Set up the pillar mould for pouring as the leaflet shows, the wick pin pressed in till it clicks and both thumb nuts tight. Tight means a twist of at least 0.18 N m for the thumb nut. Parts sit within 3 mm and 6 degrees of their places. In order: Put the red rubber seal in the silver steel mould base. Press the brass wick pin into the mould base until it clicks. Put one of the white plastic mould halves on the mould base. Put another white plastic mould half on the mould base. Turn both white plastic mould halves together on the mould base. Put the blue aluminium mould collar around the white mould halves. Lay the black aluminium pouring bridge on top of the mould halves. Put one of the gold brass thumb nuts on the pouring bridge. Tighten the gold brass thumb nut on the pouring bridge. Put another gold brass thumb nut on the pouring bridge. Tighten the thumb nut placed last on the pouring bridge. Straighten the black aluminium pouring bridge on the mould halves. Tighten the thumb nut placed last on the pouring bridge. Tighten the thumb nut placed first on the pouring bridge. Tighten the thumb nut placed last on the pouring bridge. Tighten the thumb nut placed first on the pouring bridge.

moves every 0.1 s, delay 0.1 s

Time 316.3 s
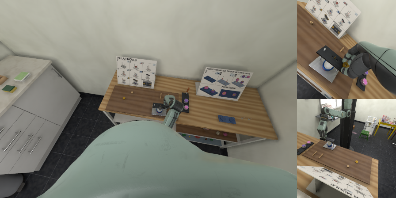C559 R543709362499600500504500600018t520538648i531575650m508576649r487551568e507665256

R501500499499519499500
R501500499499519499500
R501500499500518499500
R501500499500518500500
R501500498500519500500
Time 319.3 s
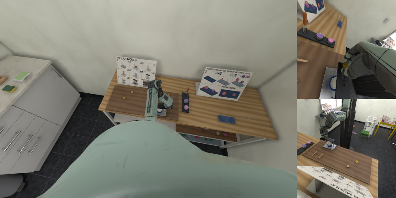C559 R542709361500600500588500452018t519537648i531574650m508575649r487551568e505658286

hold
Rt500508498i499496499m500497499
Rt499500500i500499500m500499500
Rt500499500i500501500m500501500
R499500498
Rt500500499i500501500m500502500
Rt500499500i500501500
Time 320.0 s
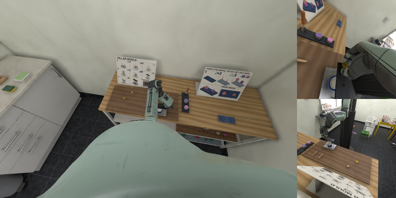C559 R542709361500600500588500452022t519534649i532576650m508576649r487551568e505658287

R500500499500500500500t500496500i500505500m500505500r500500501
Rt500495500i499508499m500505500r500498506
Rt500497500i499506499r500499506
Ri499502500r500499507
R499500501500498500500r500499506
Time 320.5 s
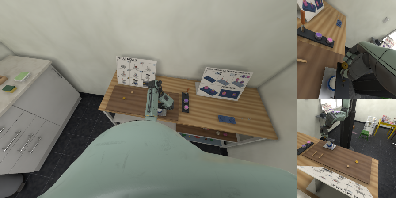C559 R542709361500600500588500452033t519530648i531583649m508582650r487550573e505658287

R500500501500496500500r500499505
R500500500500492500500r500499503
R500500499500488500500
R500500499500485500500
R500500500500483500500
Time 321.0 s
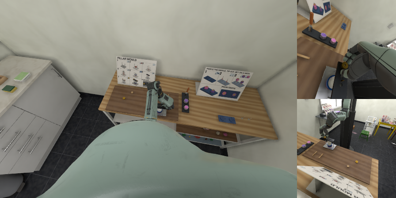C559 R542709361499600499594500465033t519530648i531582650m508582650r487548579e505659284

R500500500501481500500
R500500500501481500500
R500500499500482500500
R500500499500482500500
R501500499501481500500
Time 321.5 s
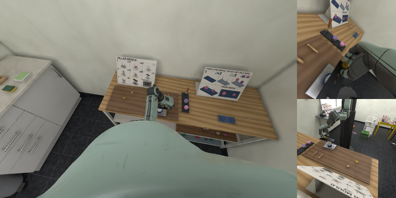C559 R542709361499600499600501500033t519530648i531582650m508582650r487548579e504663273

R501500499501481500500
R500500499501482500500
R500500500501482499500
R500501500500481500500
R499501500500481500500
